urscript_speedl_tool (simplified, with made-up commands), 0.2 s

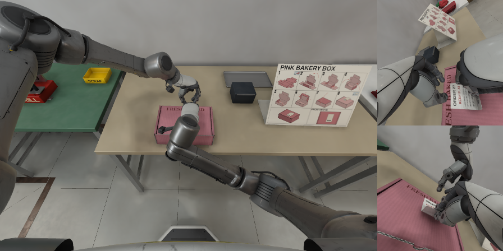R 2 556 471, 7 93 37, 13 -37 92, 0, tips 17 44 134, 26 54 136, 7 57 134, -11 46 60. L 5 522 549, 1 100 2, -91 2 -41, 27, tips 15 -29 134, 26 -72 135, 6 -72 135, -11 -43 71. Base. Head 0 52. Camera 679, 0 79 61, 100 0 0

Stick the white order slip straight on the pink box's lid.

right: speedl(in_tool([0.000, 0.000, 0.000, 0.00, 0.00, 0.00]), a=5)
right: rq_move(255)
right: set_thumb([0.000, 0.000, 0.000])
right: set_index([0.000, 0.000, 0.000])
right: set_middle([0.000, 0.000, 0.000])
right: set_ring([0.000, 0.000, 0.000])
left: speedl(in_tool([0.000, -0.003, 0.005, 0.00, 0.00, 0.00]), a=5)
left: rq_move(188)
left: set_thumb([0.000, 0.000, 0.000])
left: set_index([0.000, 0.000, 0.000])
left: set_middle([0.000, 0.000, 0.000])
left: set_ring([0.000, 0.000, 0.000])
set_base([0.000, 0.000, 0.00])
set_head([0.00, 0.00])
